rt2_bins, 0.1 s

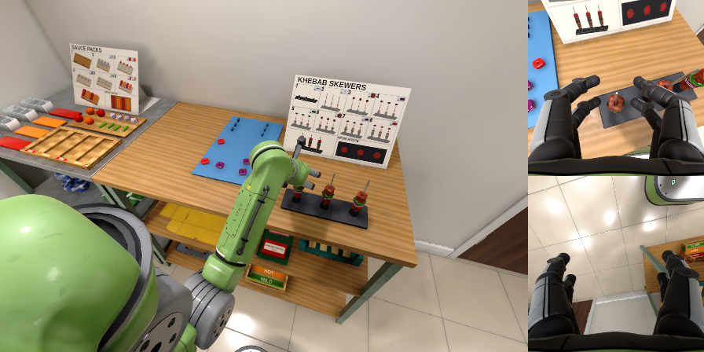R 369 -438 759, 0 0 -100, 0 100 0, 126, tips 18 -74 147, 18 74 147, -18 74 147, -18 -74 147. L 588 171 992, 70 -8 -71, -11 -99 0, 46, tips 18 32 146, 18 -31 146, -18 -32 146, -18 31 146. Base. Head 29 46. Camera 103 38 1488, 61 33 -72, 48 -88 0

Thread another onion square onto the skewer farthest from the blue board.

0 128 128 128 128 128 128 0 128 128 128 128 128 128 128 128 128 128 128 128 122 133 142 128 128 128 159 128 128 128 128 128 128 128 128 128 128 128 128 128 128 128 128 128
